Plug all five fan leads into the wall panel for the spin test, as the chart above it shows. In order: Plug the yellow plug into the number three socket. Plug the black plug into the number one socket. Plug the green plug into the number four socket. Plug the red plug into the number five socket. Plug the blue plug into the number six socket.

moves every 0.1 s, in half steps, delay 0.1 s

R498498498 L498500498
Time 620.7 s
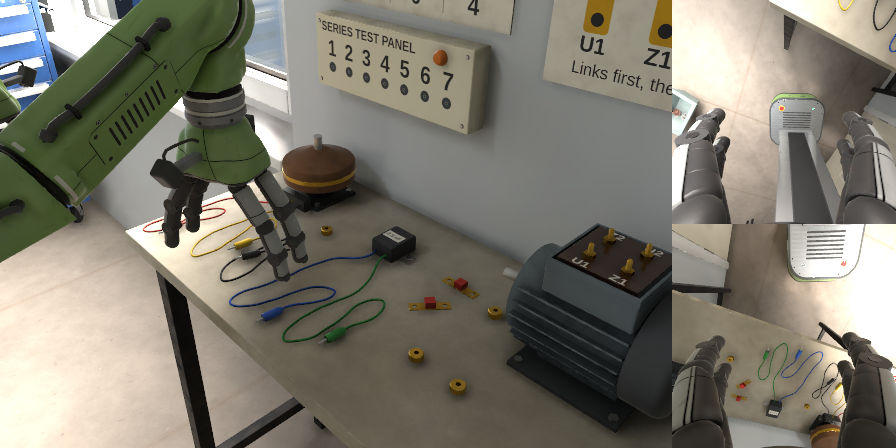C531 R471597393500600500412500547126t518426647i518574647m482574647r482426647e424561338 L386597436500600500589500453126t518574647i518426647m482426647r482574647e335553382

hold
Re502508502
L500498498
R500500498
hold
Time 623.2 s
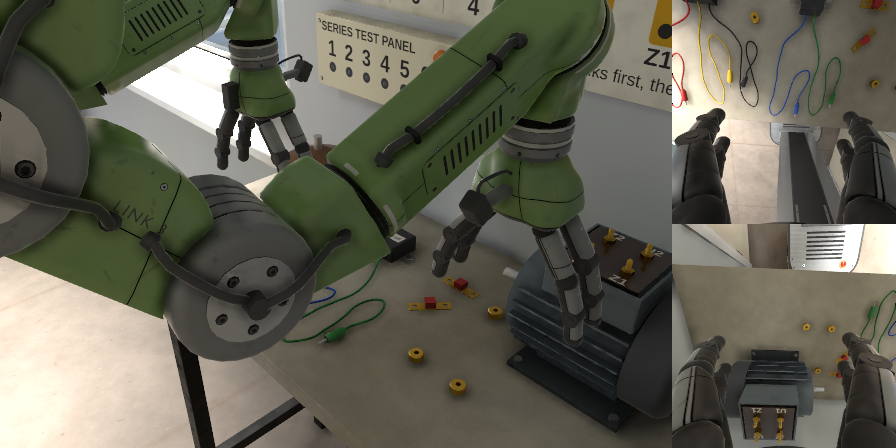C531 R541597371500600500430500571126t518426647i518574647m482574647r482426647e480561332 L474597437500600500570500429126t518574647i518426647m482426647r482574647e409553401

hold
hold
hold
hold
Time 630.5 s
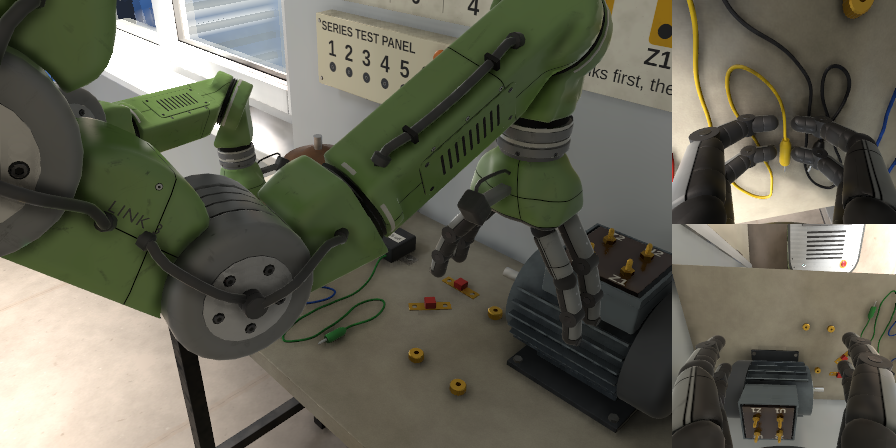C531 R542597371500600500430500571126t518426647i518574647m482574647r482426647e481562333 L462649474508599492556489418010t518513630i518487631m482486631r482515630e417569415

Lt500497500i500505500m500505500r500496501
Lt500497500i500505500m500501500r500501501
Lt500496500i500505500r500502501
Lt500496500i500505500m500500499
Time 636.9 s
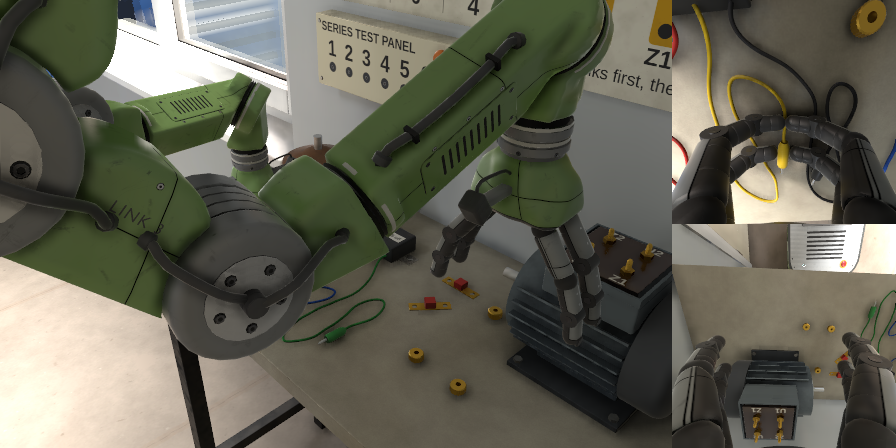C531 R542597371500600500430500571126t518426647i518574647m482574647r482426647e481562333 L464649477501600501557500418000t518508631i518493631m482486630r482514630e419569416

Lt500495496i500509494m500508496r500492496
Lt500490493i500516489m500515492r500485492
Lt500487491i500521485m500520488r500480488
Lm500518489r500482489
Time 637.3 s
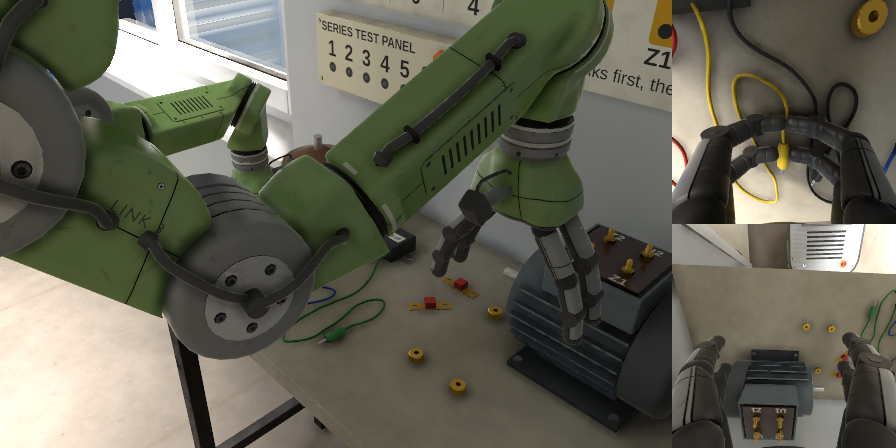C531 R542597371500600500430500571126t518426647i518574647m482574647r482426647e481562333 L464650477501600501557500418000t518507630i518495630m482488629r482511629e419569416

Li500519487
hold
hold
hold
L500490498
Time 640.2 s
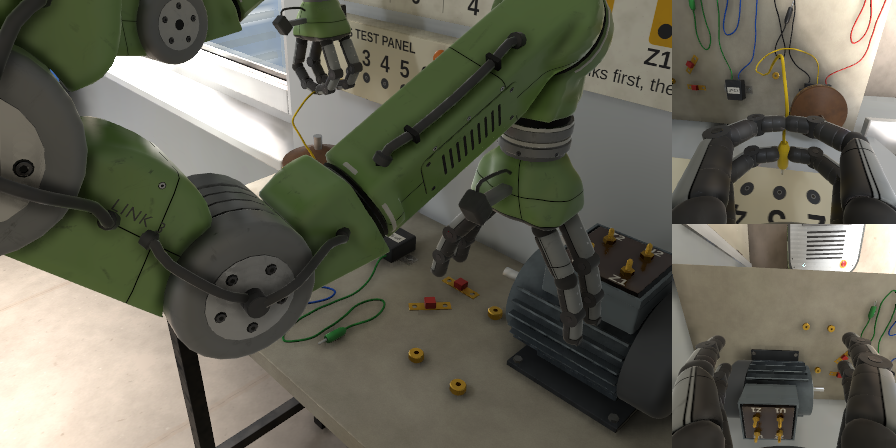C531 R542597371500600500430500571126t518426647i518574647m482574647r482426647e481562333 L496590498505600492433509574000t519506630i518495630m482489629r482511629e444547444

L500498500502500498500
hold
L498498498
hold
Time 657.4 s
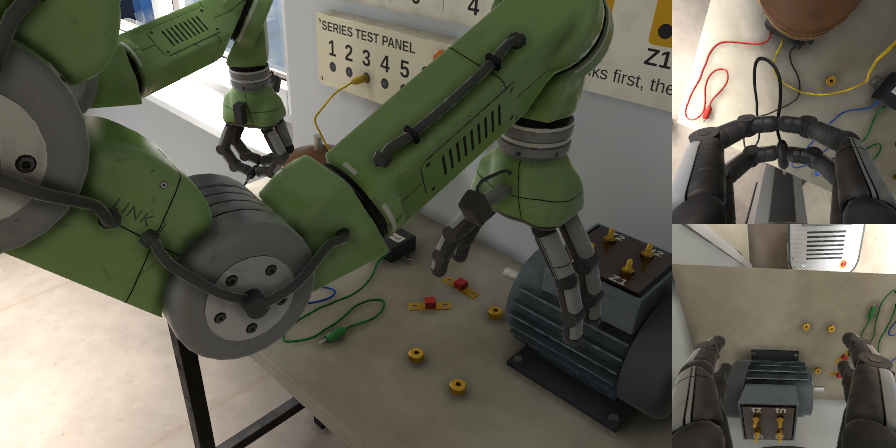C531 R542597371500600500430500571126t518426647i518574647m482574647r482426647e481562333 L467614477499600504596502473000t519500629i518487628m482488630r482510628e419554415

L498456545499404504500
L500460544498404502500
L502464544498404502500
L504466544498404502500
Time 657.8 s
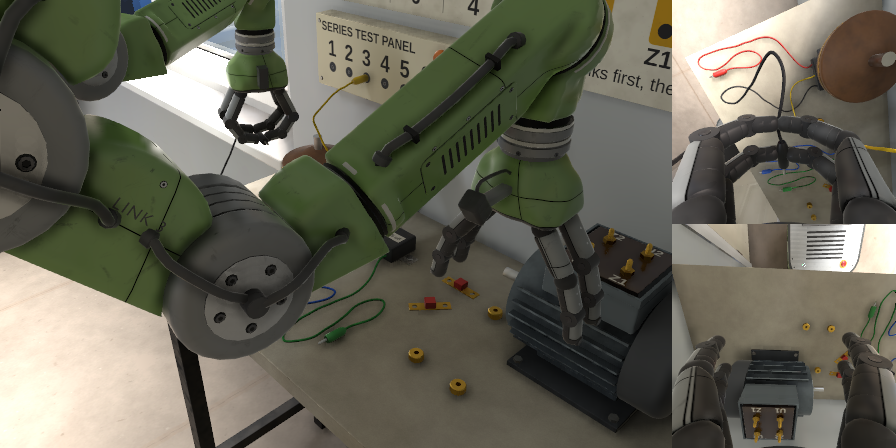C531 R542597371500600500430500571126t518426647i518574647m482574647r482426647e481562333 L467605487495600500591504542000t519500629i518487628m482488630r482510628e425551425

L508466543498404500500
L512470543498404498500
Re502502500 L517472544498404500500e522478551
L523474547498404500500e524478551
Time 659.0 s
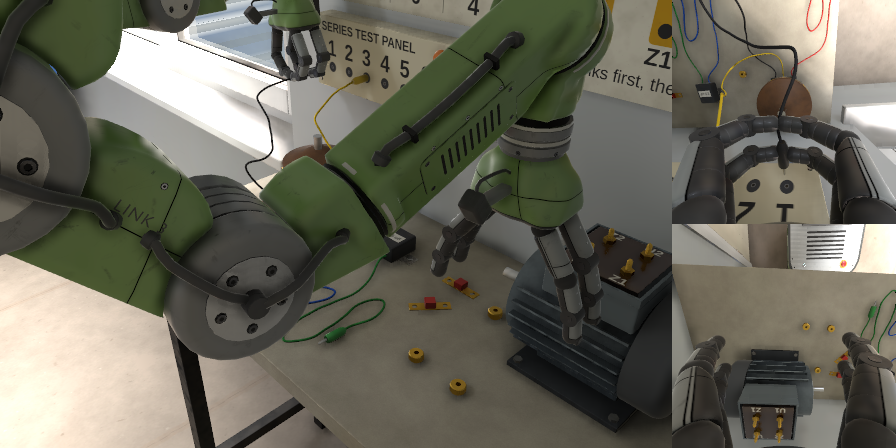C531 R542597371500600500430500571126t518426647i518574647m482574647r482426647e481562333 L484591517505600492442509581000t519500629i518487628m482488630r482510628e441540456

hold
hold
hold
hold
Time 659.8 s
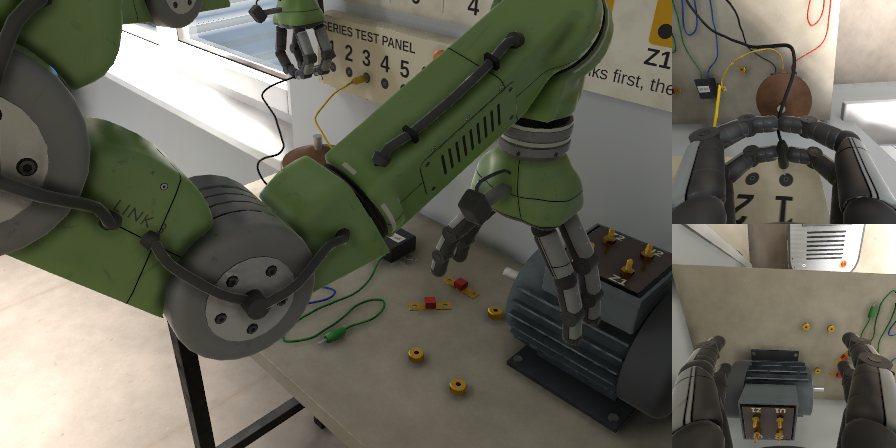C531 R542597371500600500430500571126t518426647i518574647m482574647r482426647e481562333 L485590518506600493443509581000t519500629i518487628m482488630r482510628e442539457

hold
hold
L500500500
L507500505498500502500
L512502510499498504500
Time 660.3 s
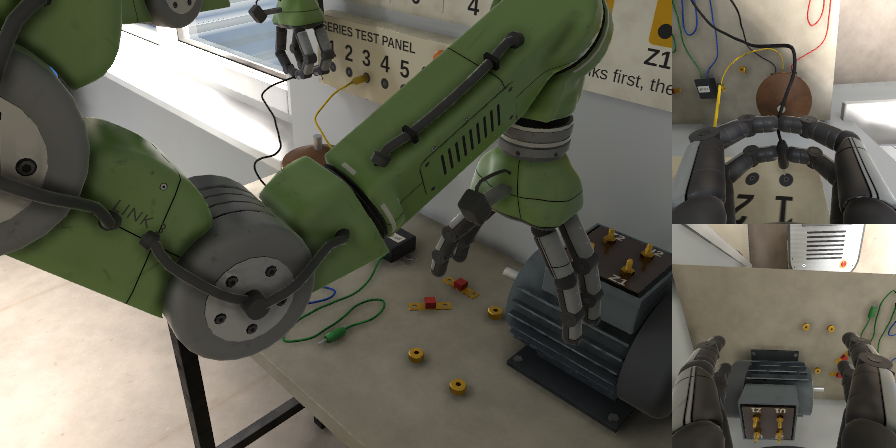C531 R542597371500600500430500571126t518426647i518574647m482574647r482426647e481562333 L485591518506600493443509581000t519500629i518487628m482488630r482510628e442539457

L512502510
L509502505
L507500503500500500500
L505498503
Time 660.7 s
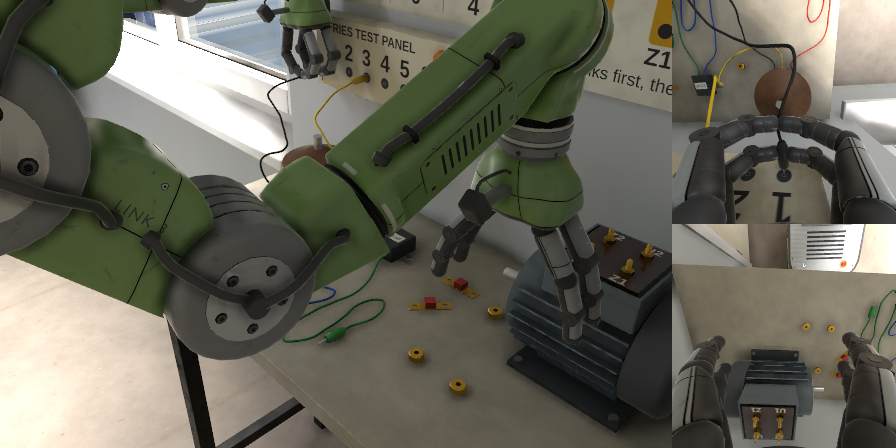C531 R542597371500600500430500571126t518426647i518574647m482574647r482426647e481562333 L488591520504600492442509581000t519500629i518487628m482488630r482510628e445536460

L505498503
L505498503
hold
hold
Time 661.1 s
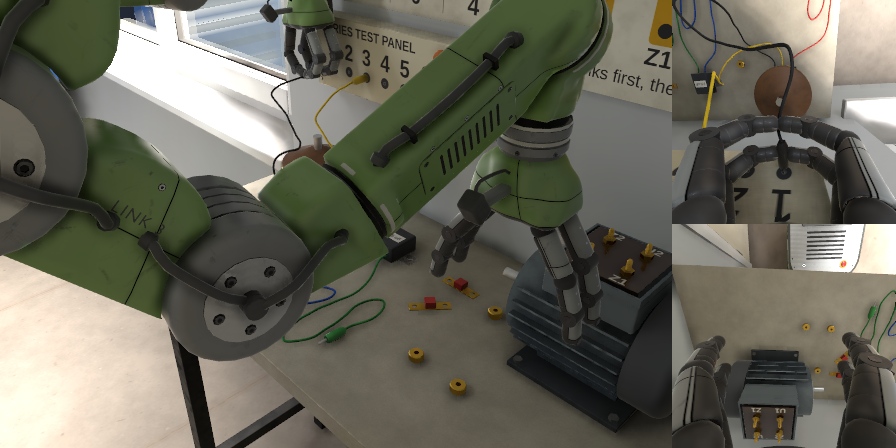C531 R542597371500600500430500571126t518426647i518574647m482574647r482426647e481562333 L489592521504600492442509581000t519500629i518487628m482488630r482510628e446535461

hold
hold
hold
L504498501
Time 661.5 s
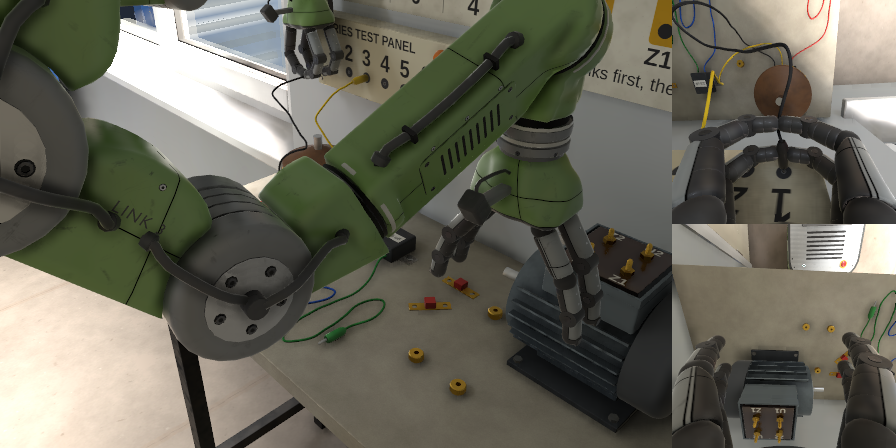C531 R542597371500600500430500571126t518426647i518574647m482574647r482426647e481562333 L489592521504600492442509581000t519500629i518487628m482488630r482510628e446535461

L507498505t500487489i500521487m500525483r500478485
L509498507t500486489i500522486m500526482r500477485
L509498507502500498500
L511498508503500495500t500486488i500522485r500476484
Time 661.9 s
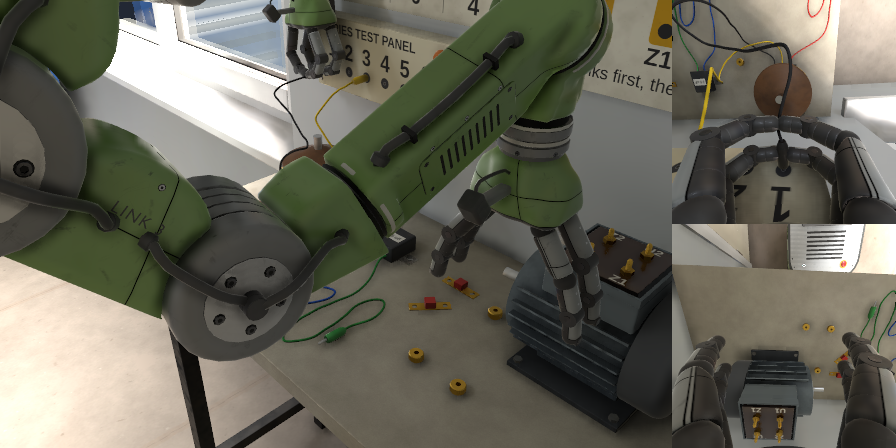C531 R542597371500600500430500571126t518426647i518574647m482574647r482426647e481562333 L490592522504600492442509581000t519500629i518488628m482488630r482510628e446534462

L514498510503500495500t500485488m500526482
L514496512504500497500
L514496512
hold
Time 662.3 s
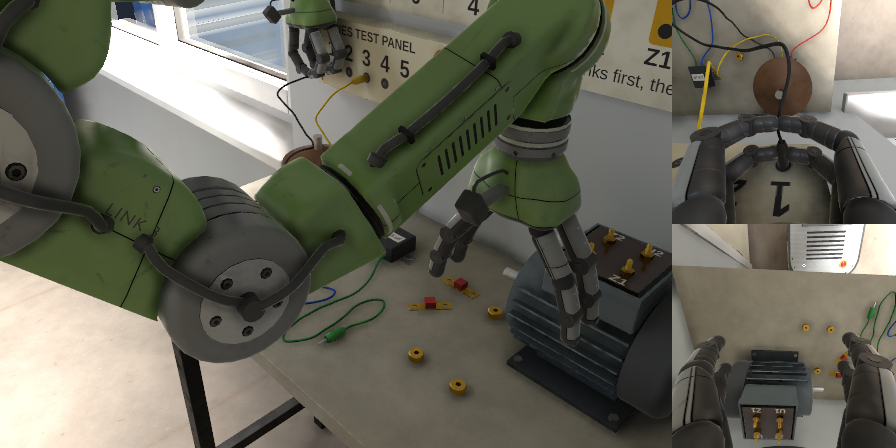C531 R541597371500600500430500571126t518426647i518574647m482574647r482426647e481562333 L491592523507600494442509581000t519500630i518488629m482488630r482510628e446535462

Lt500485487
Li500523484m500527481r500476484
hold
Li500523485m500527482
L505498503t500493492i500517490m500520488r500483490
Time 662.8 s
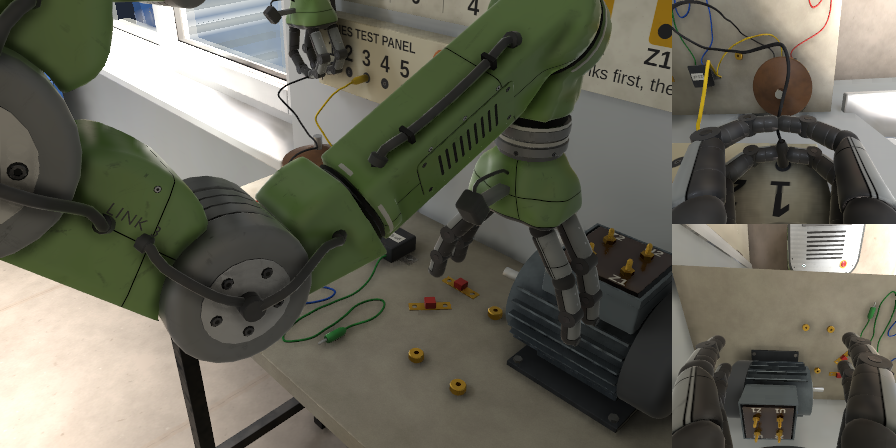C531 R541597371500600500430500571126t518426647i518574647m482574647r482426647e481562333 L491592523507600494442509581000t519500630i518488629m482488630r482510628e446535462

L502498500t500508498i500504497m500506496r500497498
L502498500t500518501i500495501m500495500r500508502
L500498498t500518501i500492502m500493500r500509502
L495492495t500514502i500490503m500493501r500510502
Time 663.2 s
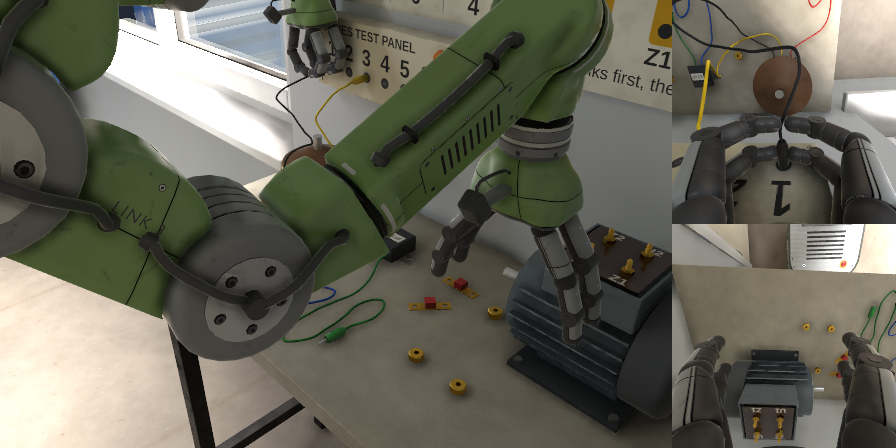C531 R542597371500600500430500571126t518426647i518574647m482574647r482426647e481562333 L491592523507600495442508581008t519512630i518488628m482486630r482513629e446536461

L488486488t500505501i500495502r500505501
L476480473m500499500r500501500
L463480455500504500500t500499500
L458486433500514500500
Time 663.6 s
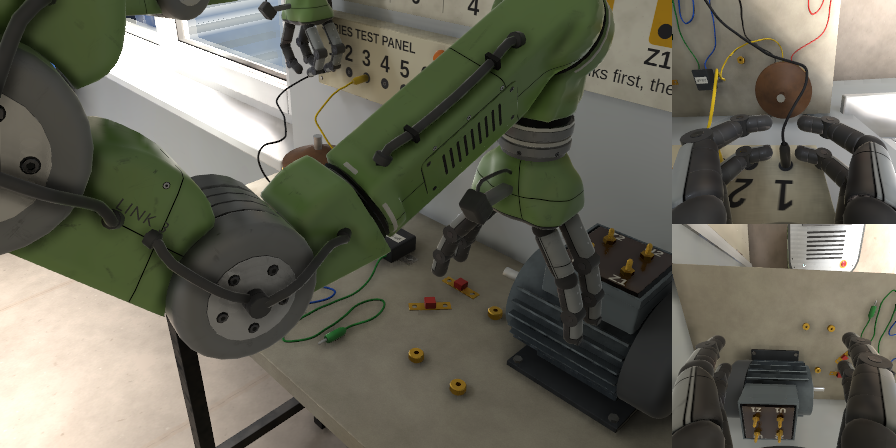C531 R542597371500600500430500571126t518426647i518574647m482574647r482426647e481562333 L488589520507600495442508581024t519520631i518480631m482480631r482520631e444537459

L460494417498528502500
L466506404498548502500
L475514397499566504500
L483522395501580504500
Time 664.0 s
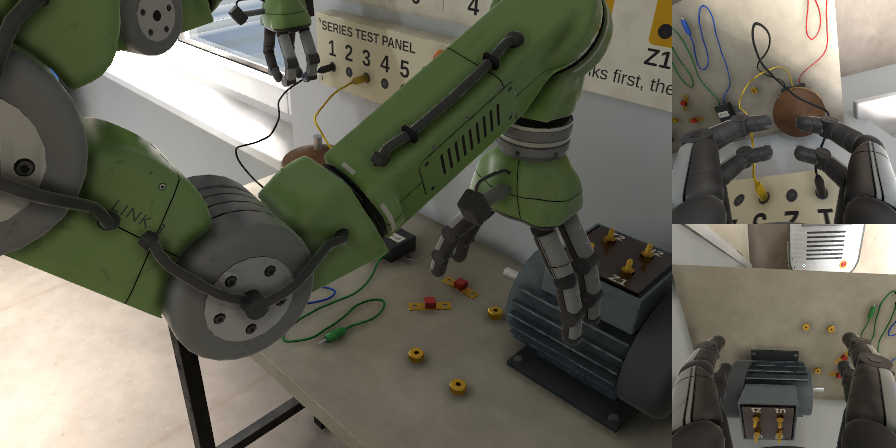C531 R542597371500600500430500571126t518426647i518574647m482574647r482426647e481562333 L480589502505600494465507593023t519520631i518480631m482481630r482519631e437545445

L491526398501586504500
Re502502502 L501530399500590502500e478504431
L508532402500594502500
L516534403500596502500
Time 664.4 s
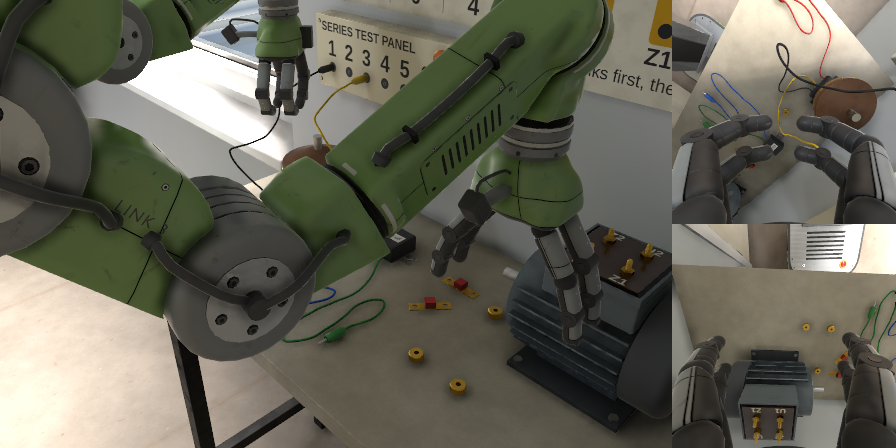C531 R542597371500600500430500571126t518426647i518574647m482574647r482426647e481562333 L479594481500600495527505596023t519520631i518480631m482481630r482519631e431548429

L521536406500594502500
L525536407502594500500
L529540409502594498500
L533542408500594498500
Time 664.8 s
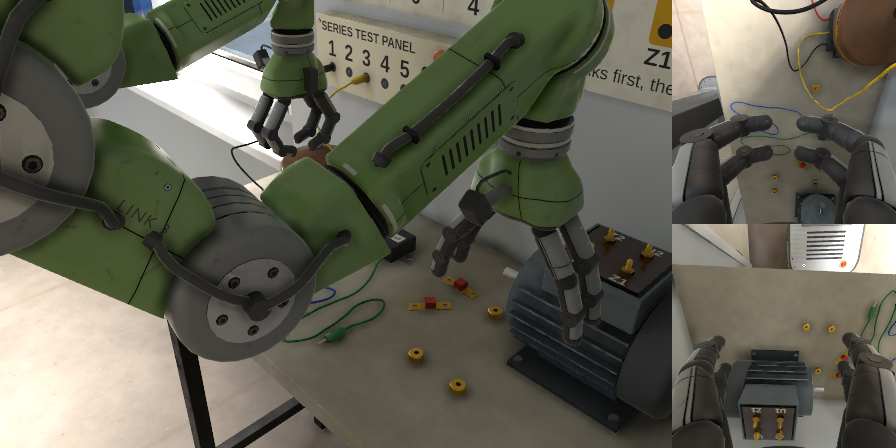C531 R542597371500600500430500571126t518426647i518574647m482574647r482426647e481562333 L484602461496600498583504556023t519520631i518480631m482481630r482519631e427550416

L537546406500592498500
L539550405499592496500
L540554403499592496500
L541560405499588496500
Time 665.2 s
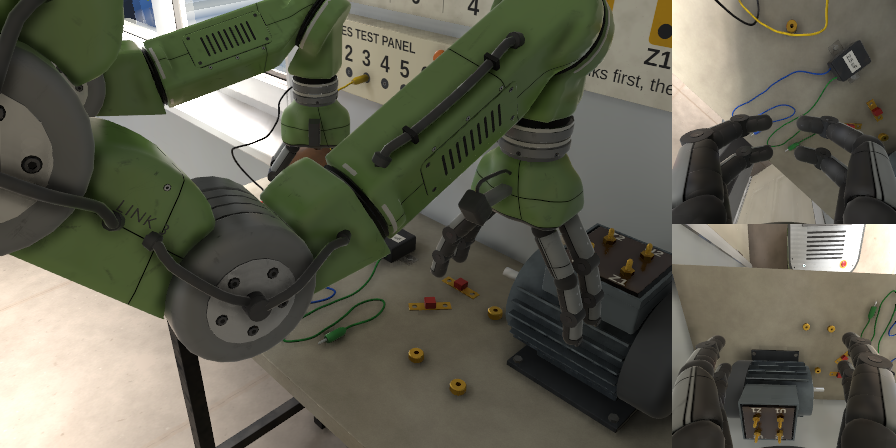C531 R542597371500600500430500571126t518426647i518574647m482574647r482426647e481562333 L493612442497600501599503491023t519520631i518480631m482481630r482519631e425553409

L539566407499584494500
L536574416497578494500
L532578427497568496500
L525572448497552496500
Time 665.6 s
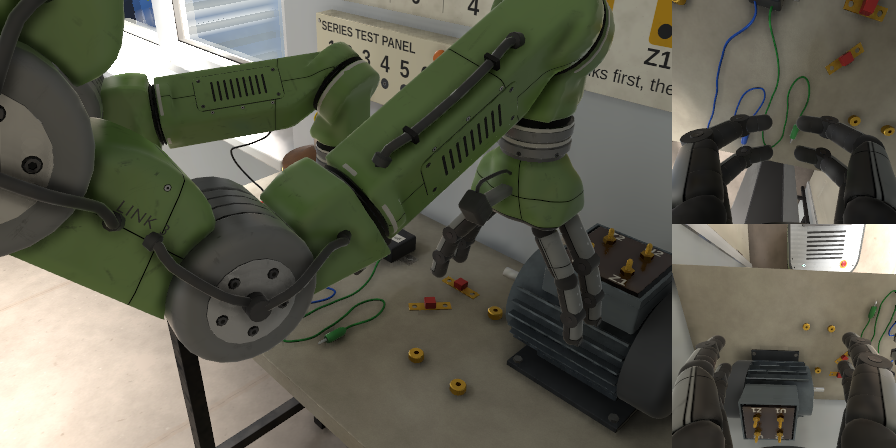C531 R542597371500600500430500571126t518426647i518574647m482574647r482426647e481562333 L501627423499600502576502435023t519520631i518480631m482481630r482519631e426558405

L515562467497534496500
L506544485499516496500
L501528494
L498512500
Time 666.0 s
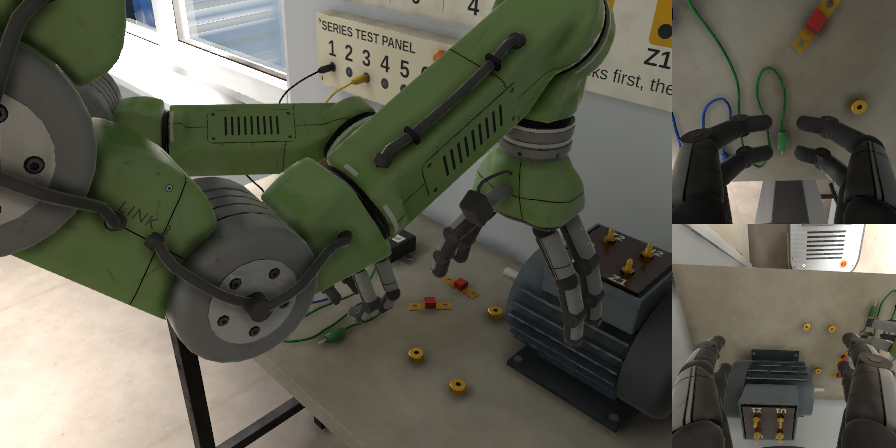C531 R542597371500600500430500571126t518426647i518574647m482574647r482426647e481562333 L504639416501600501560501420023t519519631i518480631m482481630r482519631e429561404

hold
hold
hold
L489516494500498500500t500499500i500501499m500501500r500499500
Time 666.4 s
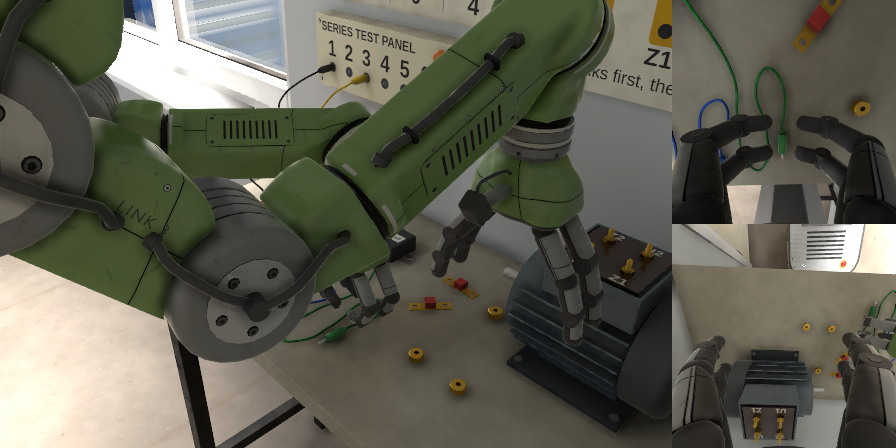C531 R542597371500600500430500571126t518426647i518574647m482574647r482426647e481562333 L504640417501600501561500420023t519520631i518480631m482481630r482519631e429562404

L480532487498496500500
L482538490
L493532497500498498500
L498526498
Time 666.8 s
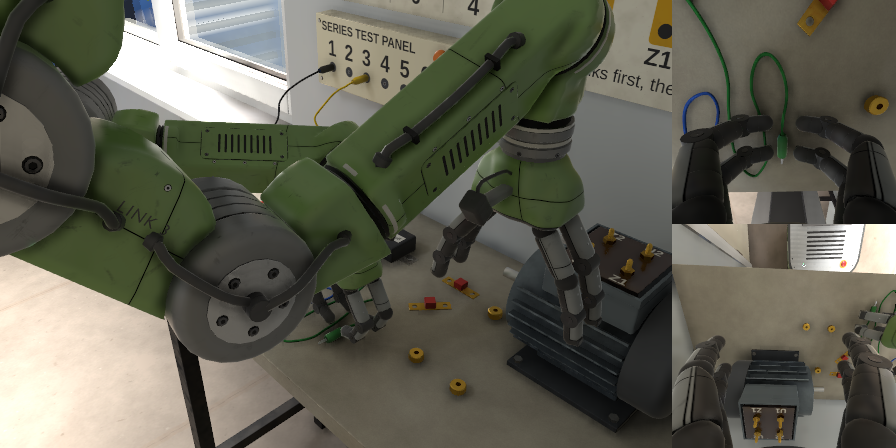C531 R542597371500600500430500571126t518426647i518574647m482574647r482426647e481562333 L502646415501600501562500422022t519519631i518481630m482482630r482518630e427564404

L498518500
L498510500
hold
Lm500500501
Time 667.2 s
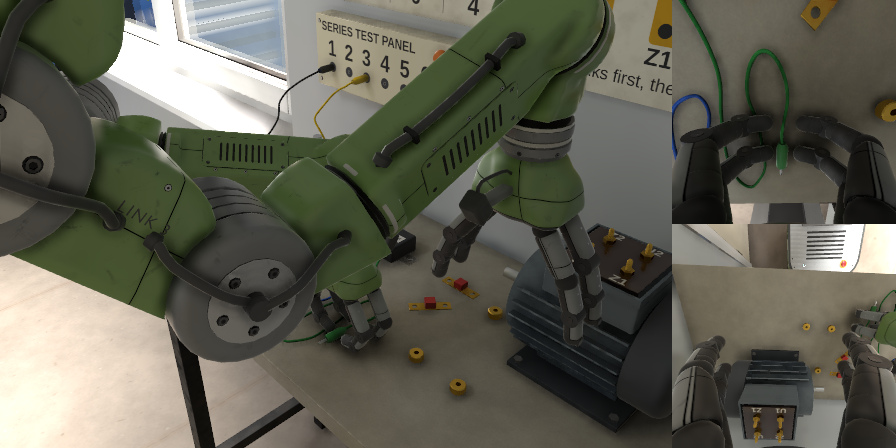C531 R542597371500600500430500571126t518426647i518574647m482574647r482426647e481562333 L502649415501600501562500422022t519519631i518481630m482482630r482518630e428565404

Li500500501
Lt500498500i500502501m500502501r500498501
L496504501t500495500i500505501m500504501r500495501
Li500505500m500505500r500495500
Lt500496500i500506500m500505500r500495500
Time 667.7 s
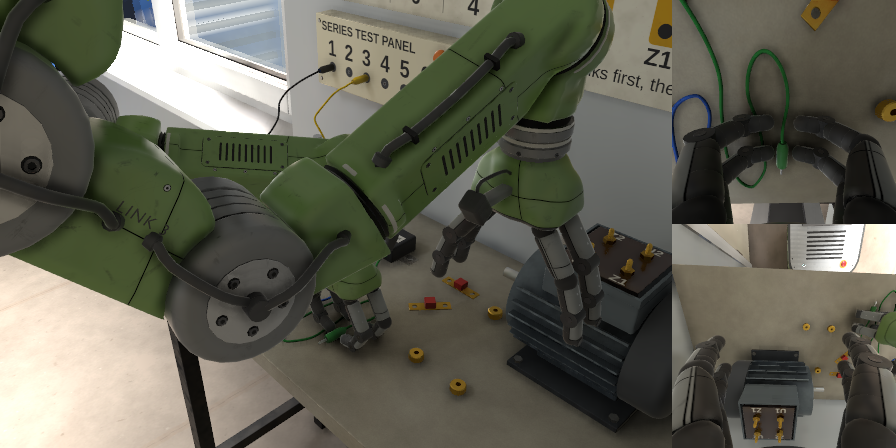C531 R542597371500600500430500571126t518426647i518574647m482574647r482426647e481562333 L502649415502600501562500422014t519515631i518484631m482483631r482515631e428565404

Lt500497500i500506500m500505500r500495500
Lt500497500i500505500m500505500r500495500
Lt500497500i500505500m500505500r500495500
Lt500497500i500505500m500500501r500501500
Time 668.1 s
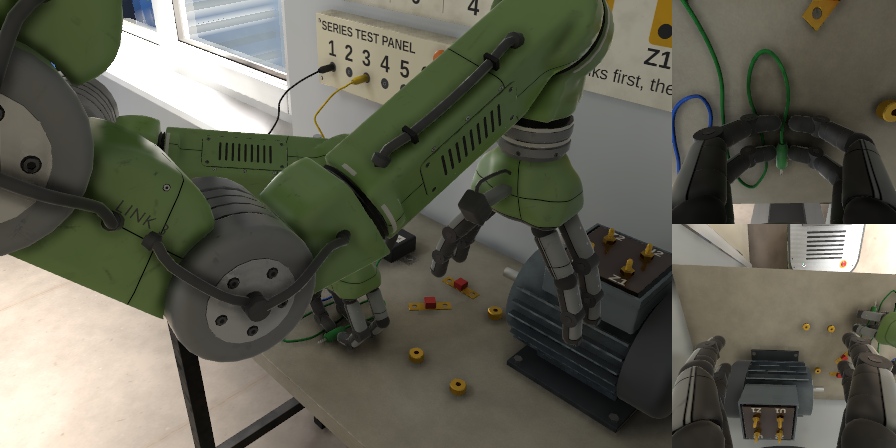C531 R542597371500600500430500571126t518426647i518574647m482574647r482426647e481562333 L502649415502600501562500422006t519511631i518490631m482485631r482511631e428565404

Lt500496500i500505500m500500499r500501500
Lt500496500i500506500m500500499
Lt500496499i500506499
Lt500496499
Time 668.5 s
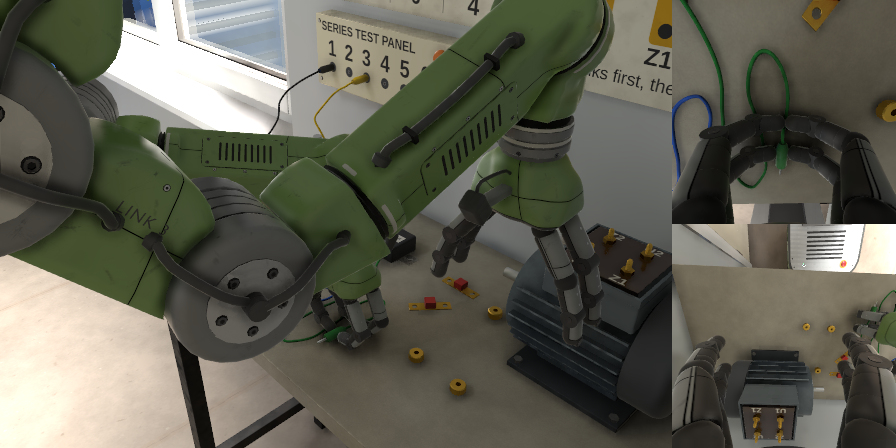C531 R542597371500600500430500571126t518426647i518574647m482574647r482426647e481562333 L502649415502600501562500422000t519508631i518493631m482485630r482512631e428565404

Lt500498499i500502499m500499501
Lt500495496i500509494m500507497r500492496
Lt500491493i500516489m500514493r500485491
Lt500487490i500521484m500520488r500480487
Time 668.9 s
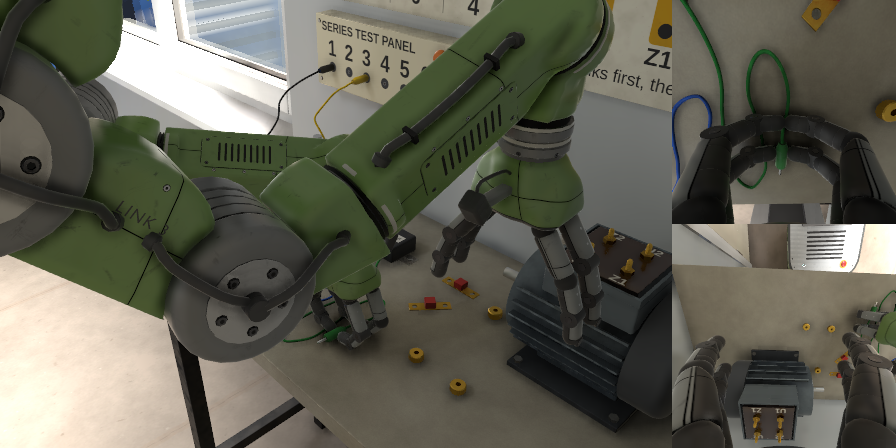C531 R542597371500600500430500571126t518426647i518574647m482574647r482426647e481562333 L502650415502600501562500422000t519507631i518494631m482485630r482510630e427565404

Li500520485
Li500520486r500483489
hold
L498500500
L498492500
L498478502500498500500
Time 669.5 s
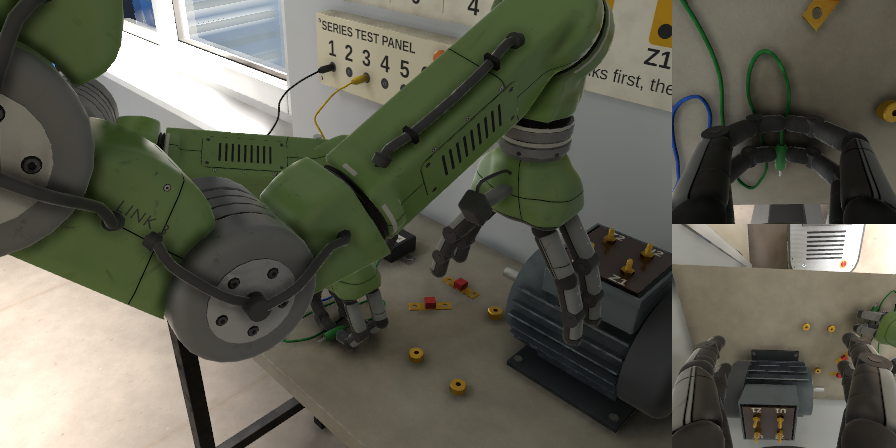C531 R542597371500600500430500571126t518426647i518574647m482574647r482426647e481562333 L502650415502600501562500422000t519507630i518494630m482486629r482509629e428565404

L499454510500488500500
L499432522500472500500
L494416539498444498500
L490408554497420496500
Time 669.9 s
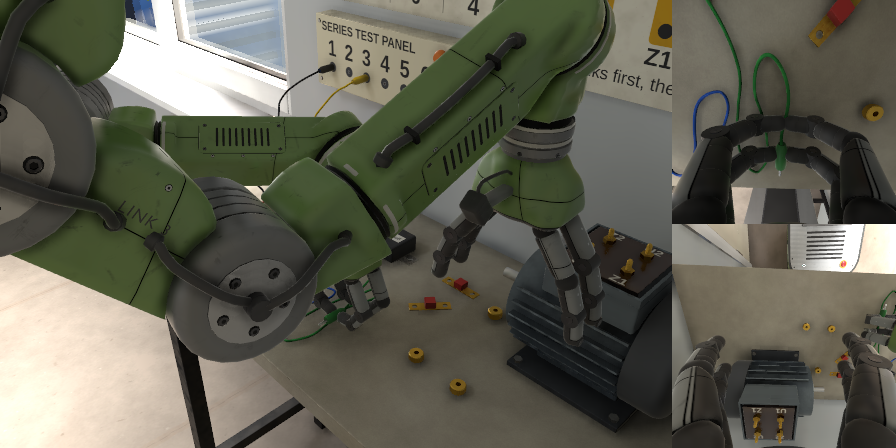C531 R542597371500600500430500571126t518426647i518574647m482574647r482426647e481562333 L502641418502600501570499428000t519507630i518494630m482486629r482509629e426563404

L487414563497408496500
L486424567498406498500
L484434569498404498500
L484440569500404498500
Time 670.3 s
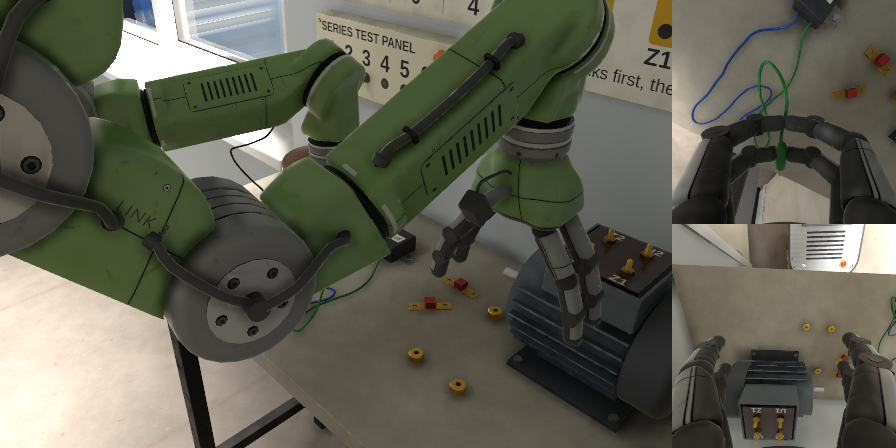C531 R542597371500600500430500571126t518426647i518574647m482574647r482426647e481562333 L500623430505600500598495483000t519507630i518494630m482486629r482509629e423560406

L483446565502406498500i500521486
L485450565502406498500
L487454565504404497500
L489456564504404497500
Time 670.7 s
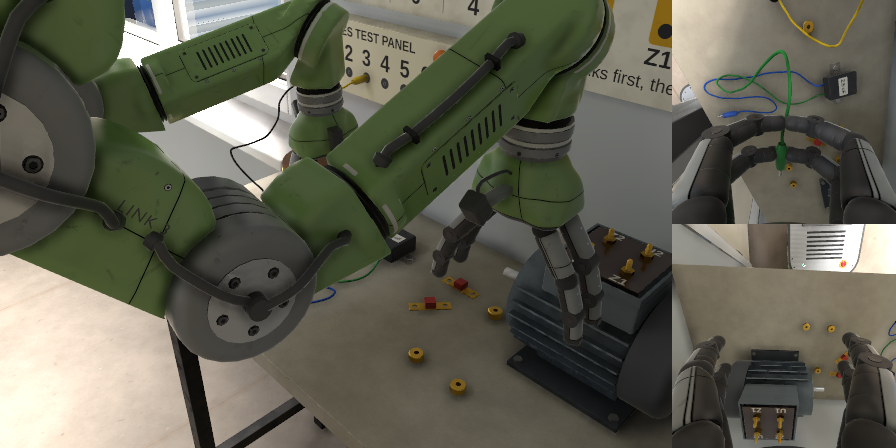C531 R542597371500600500430500571126t518426647i518574647m482574647r482426647e481562333 L496612445506600504587493550000t519507630i518495631m482486629r482509629e424559409

L493460562504406497500
L497460563504406497500
L499462565504406499500
L504464566506406501500
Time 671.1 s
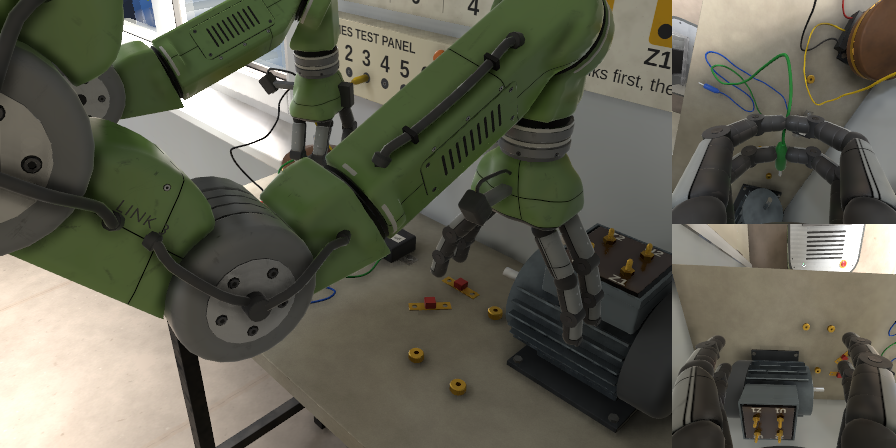C531 R542597371500600500430500571126t518426647i518574647m482574647r482426647e481562333 L495603458504599510534490594000t519507631i518495631m482486629r482509629e428557413

L510466571506408501500
L517466576506408501500
L526468581504410501500
L532470580504418501500
